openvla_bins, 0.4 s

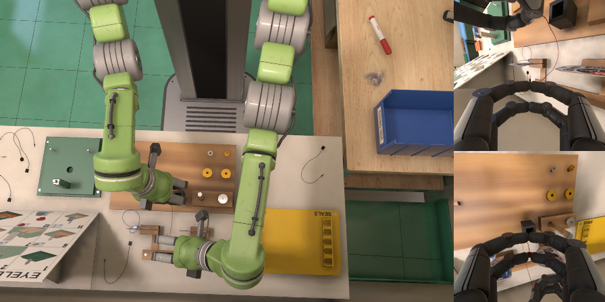R -137 106 882, 23 29 93, 97 4 -25, 0, tips 18 -7 130, 18 6 130, -18 9 131, -18 -10 131. L -147 225 850, -70 8 71, 70 25 67, 0, tips 18 7 130, 18 -6 131, -18 -6 130, -18 6 130. Base. Camera 976, 0 -26 -97

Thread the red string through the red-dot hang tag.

135 141 148 144 127 130 0 128 128 128 128 128 128 128 128 128 128 128 128 132 137 156 128 128 128 0 128 128 128 128 128 128 128 128 128 128 128 128 128 128 128
